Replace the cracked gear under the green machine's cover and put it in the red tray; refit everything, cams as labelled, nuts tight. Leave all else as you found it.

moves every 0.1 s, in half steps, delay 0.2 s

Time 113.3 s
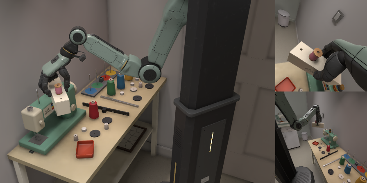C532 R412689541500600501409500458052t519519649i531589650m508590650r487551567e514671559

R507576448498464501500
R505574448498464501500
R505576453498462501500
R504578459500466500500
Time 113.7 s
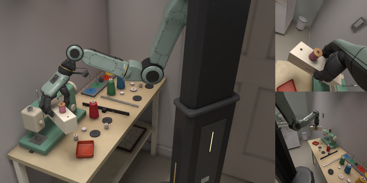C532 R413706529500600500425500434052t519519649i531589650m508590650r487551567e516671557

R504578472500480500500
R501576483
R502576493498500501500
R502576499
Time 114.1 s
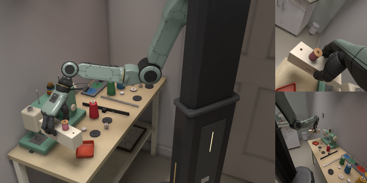C532 R414724520500600501442501418052t519519649i531589650m508590650r487551567e513670556

R501576502
R499576502
R498576501
R500574500
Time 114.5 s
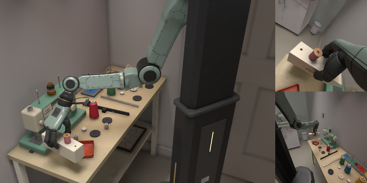C532 R414739519500600500443500418052t519519649i531589650m508590650r487551567e512670555

R501564502
R501552502
R500534500
R502522499
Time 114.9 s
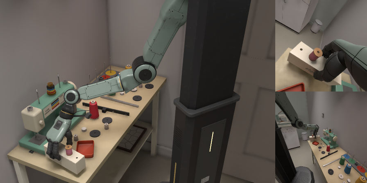C532 R414757519500600500443500418052t519519649i531589650m508590650r487551567e506668555

R500510500
hold
hold
hold
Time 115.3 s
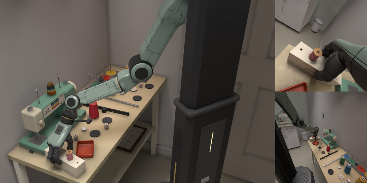C532 R414763519500600500442500418052t519519649i531589650m508590650r487551567e503666555

hold
Rt501516498i499491499m500491498
Rt500499500i500499500m500499500
Ri500501500m500501500
R501502502
Rt500501500i500501500m500501500
R500500500t500499500i500501500m500501500
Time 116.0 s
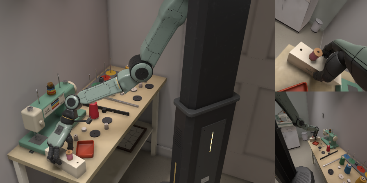C532 R414763519500600500442500418055t519516649i531590650m508590650r487551567e503666555

Rt500496500i500505500m500505500r500500501
Rt500493500i500509500m500510500r500498506
Rt500492500i500511500m500511500r500499507
Rt500495500r500500508
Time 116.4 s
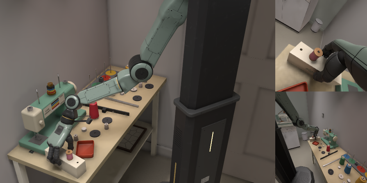C532 R414763519500600500442500418061t519514649i531594650m508594650r487551567e503666555

Rt500498500r500499507
hold
Rt500501500r500498503
hold
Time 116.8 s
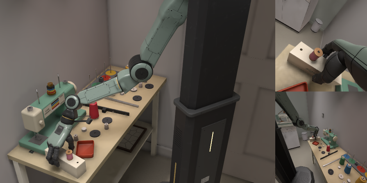C532 R414763519500600500442500418076t519508649i531603650m508603650r487549577e503666555

Rr500500501
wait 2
R500472500t500497500i500503500m500503500
R500446500t500493500i500507500m500507500
R500436500t500490500i500510500m500510500
R502436499t500490500i500509500m500509500
